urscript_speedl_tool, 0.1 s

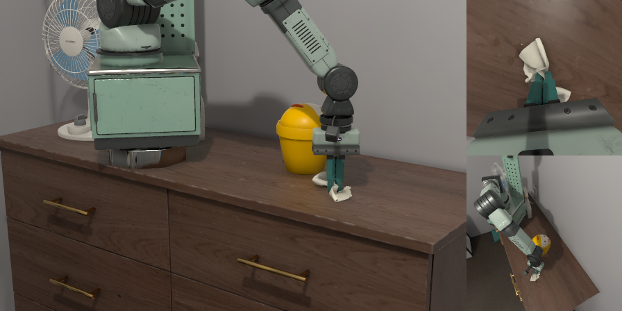R 210 497 1556, 0 100 -3, -100 0 3, 6. Camera 511, 0 27 96, 100 1 0

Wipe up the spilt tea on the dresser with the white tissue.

speedl(in_tool([0.063, -0.067, 0.002, 0.00, 0.00, 0.00]), a=5)
rq_move(251)
